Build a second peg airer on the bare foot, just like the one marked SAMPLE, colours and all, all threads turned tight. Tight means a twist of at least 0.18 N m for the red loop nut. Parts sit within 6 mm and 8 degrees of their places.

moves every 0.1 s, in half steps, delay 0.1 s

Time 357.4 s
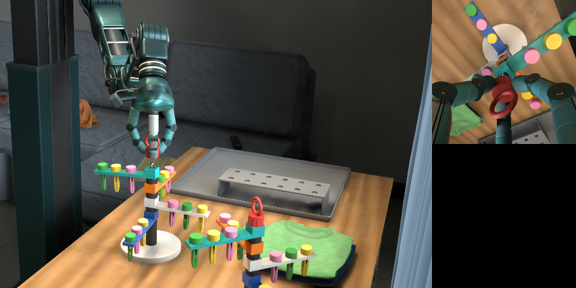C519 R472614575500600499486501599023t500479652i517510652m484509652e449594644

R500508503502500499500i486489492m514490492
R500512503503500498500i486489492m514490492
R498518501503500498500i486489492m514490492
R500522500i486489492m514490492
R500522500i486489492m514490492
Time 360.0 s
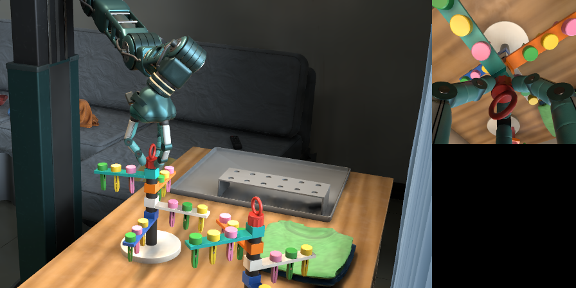C519 R473620575500600497599500514023t500479652i517510652m483510652e460572638

R501502502t500513494i488488493m514489492
R501502502500502500500i488488493m514489492
Ri488488493m514488492
Ri488488493m514488492
Rt500510496i491491495m510491494
R500502500t500503498i497497498m504497498
R500502500502498499500t500499500i501500500m499500500
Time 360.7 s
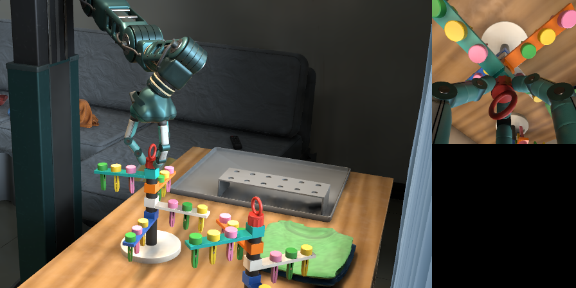C519 R473620575500600497600500507023t500479652i517510652m483510652e460567637

R499500498503494500500t500499500
R500498500501488502500t500498500i501501500m499501500
R500498503501480502500t500498500i502501500m498501500
R499498508502474503500t500494500i505503500m494503500
R500496510500468507500t500489500i510506500m488507499
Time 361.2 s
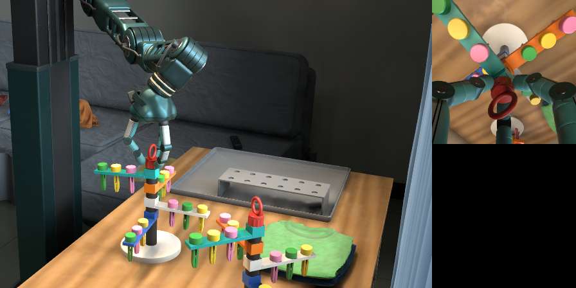C519 R472620576499600499599501515028t500477652i519511652m481511653e460569637

R501496512497464512500t500490500i510506500m487507499
R501496514495462516500m493504500
R501498514491462519500
R499496513486462522500
R497496512483460525500
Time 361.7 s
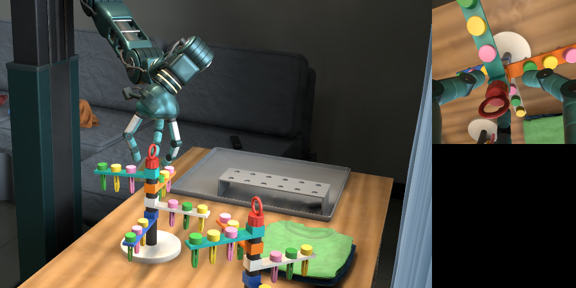C519 R472619579489599494588513546054t500465652i530517652m469518652e462584644

R497496512480460527500
R499496513477464526500
R506496515486478518500
R514498519
R519500516498500501500
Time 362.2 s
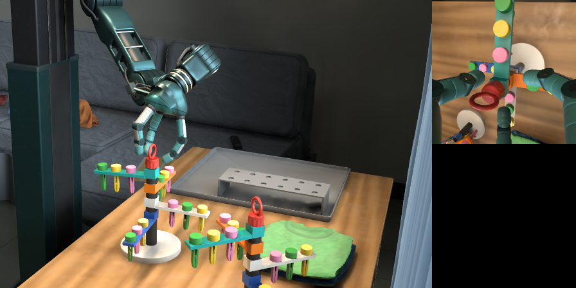C519 R472617582473592472564539566054t500465652i530517652m469518652e463600657

R521502512
R523500511
R525500511
R525500507
R526500498
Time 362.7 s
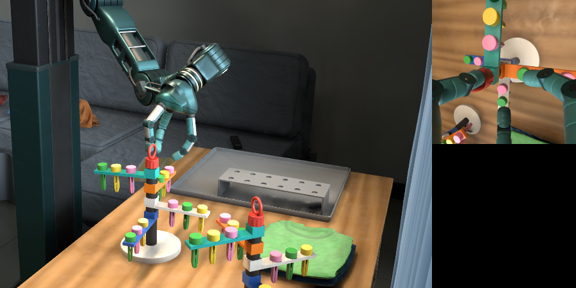C519 R477617585472592471564540566054t500464652i530517652m469518652e466600659

R527500490
R524500482
R514500475
R503500470
R496500471t500499501
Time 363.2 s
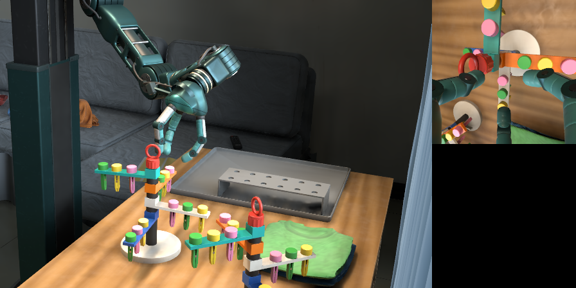C519 R482618583472592472564540565054t500465652i530517652m469518652e469595657

R487500475
R478500484
R473500490t500496501
R472500498t500495501
R473500510t500495501
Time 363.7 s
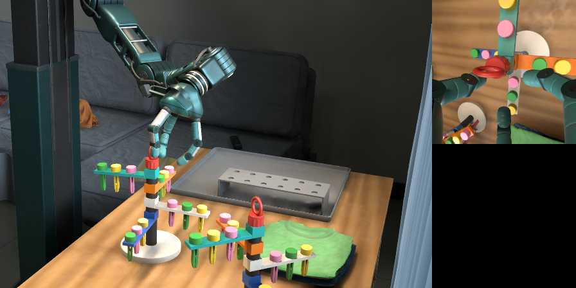C519 R479618577473592471564540566052t500467652i530517652m469518652e467593654

R477500519
R485500523
R494500526
R504502526t500502499
R515500524t500503499
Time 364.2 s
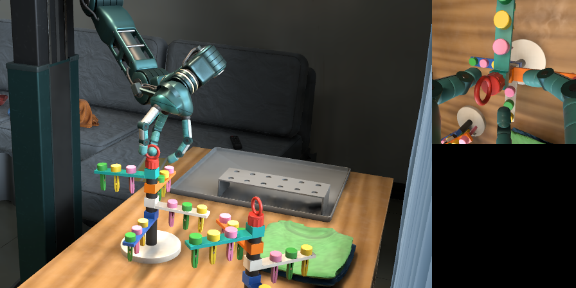C519 R474618581473592471564539566057t500460654i530517652m469518652e464599657

R521500519t500505499
R525500511
R530500503t500506499
R530500493t500506498
R525500484t500506498
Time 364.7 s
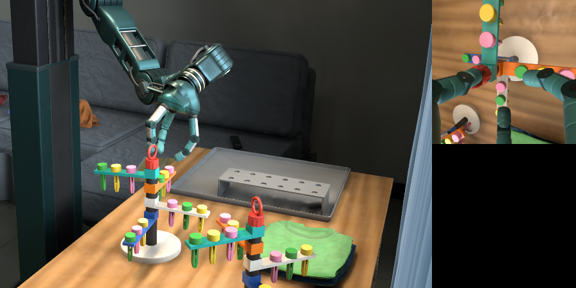C519 R479618585472592472564539566056t500462653i530517652m469518652e467599659

R517500475t500503499
R509498471t500501500
R497498472
R488500474t500496501
R480500480t500495502
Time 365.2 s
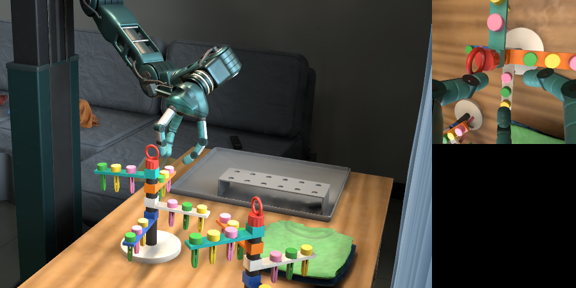C519 R483618580472592472564539566050t500470651i530517652m469518652e469593655

R475500486t500494502
R472500496t500493502
R472500506t500493502
R475500516
R482500523t500496501
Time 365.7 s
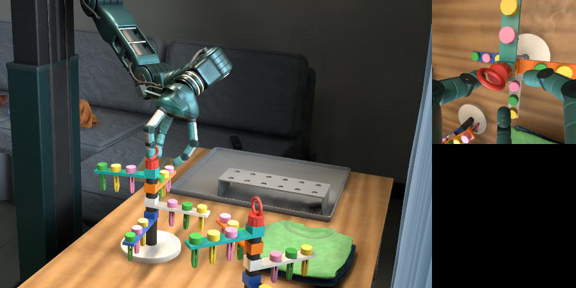C519 R477618577473592471564539566054t500465653i530517652m469518652e466595654

R493502527t500499500
R501502529t500502499
R510500525t500504499
R518500522t500505499
R525500514t500506499
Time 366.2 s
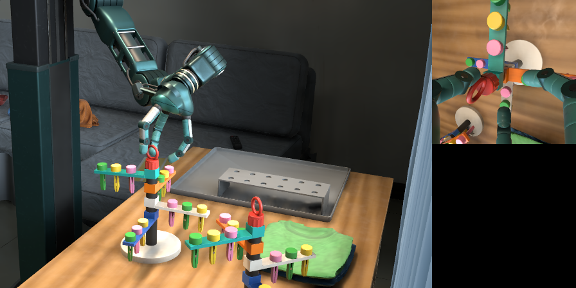C519 R475618583473592471564539566058t500459654i530517652m469518652e464600658

R529500506t500507499
R531500495t500507498
R529500486t500506498
R522498479t500504499
R513500473t500501500
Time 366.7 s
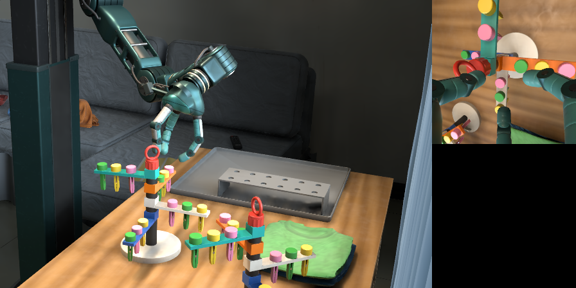C519 R481618584472592472564540565053t500467652i530517652m469518652e468597658

R502500469
R492500471t500498501
R484500477t500495501
R477498485
R473498493t500493502
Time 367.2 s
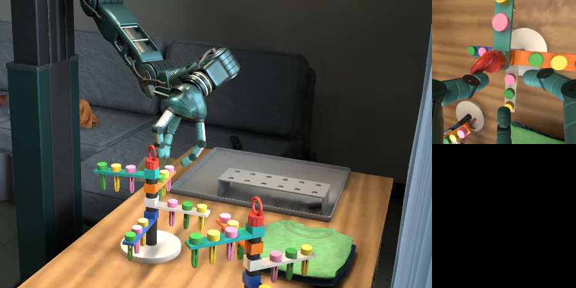C519 R481618578472592472564539566050t500470651i530517652m469518652e468592654

R472498498t500492502
R480502502t500493502
R488502501
R490500493503500498500
R488500484508496494500
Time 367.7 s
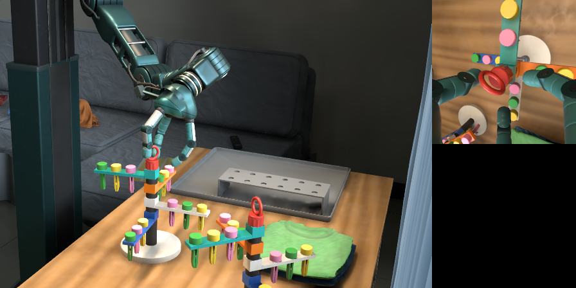C519 R476618577473592472564539566056t500462653i530517652m469518652e465595654

R489500485515474489500t500502499
R492504496518452487500t500503499
R491504501519440486500
R490502503521438488500
R491502501523438491500
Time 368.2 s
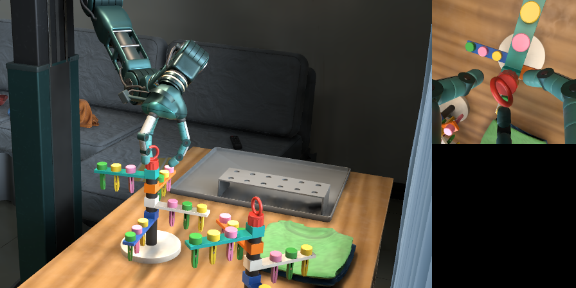C519 R474619575488597479544524586055t500464653i530517652m469518652e458599652

R493504497524438495500
R494506495525438497500
R495504494523442498500
R498500497513462498500
hold
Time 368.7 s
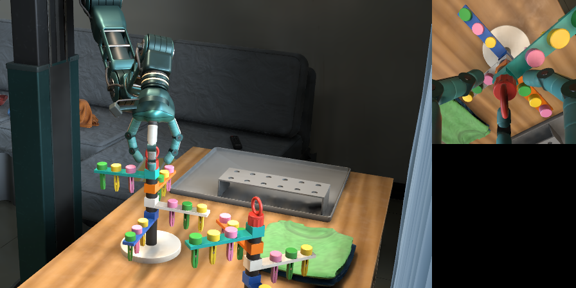C519 R473620575499600498491502600054t500464652i530517652m469518652e449597646

hold
hold
Rt500503500i498499500m502499500
Rt500505500i496498500m504497500
Rt500505500
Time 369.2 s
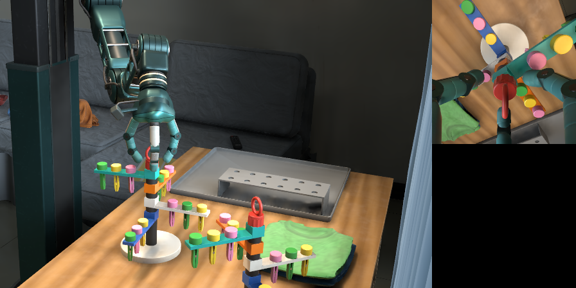C519 R473620575500600499485501599054t500465652i530517652m469518652e448596645

R500500500t500505500i496498500m504497500
Rt500505500i496498500m504497500
Rt500505500i496498500m504497500
Rt500505500i496498500m504497500
Rt500505500i496498500m504497500
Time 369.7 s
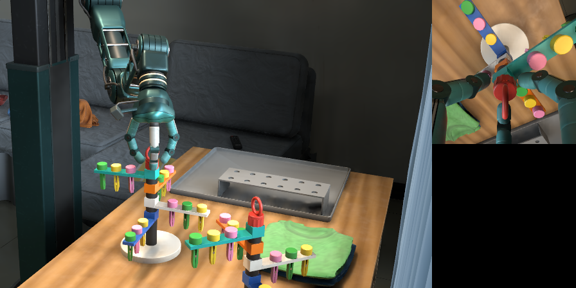C519 R473620575500600499485501599039t500473652i524514652m476514652e448596645

Rt500505500i496498500m504497500
Rt500505500i496498500m504497500
Rt500505500i496498500m504497500
Rt500503500i501500500m505497500
Rt500503498i496498498m504497498
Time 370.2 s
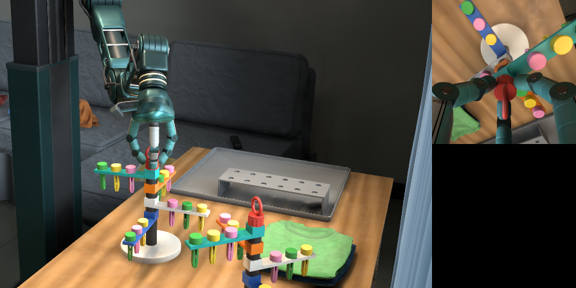C519 R473620575500600499485501599026t500480653i520511653m481511653e448596645

Rt500509495i488493494m512493493
Rt500512494i484491492m514492491
Rm514492493
R500500500500502500500i486492493
R500502500500514500500
R500502500500530500500
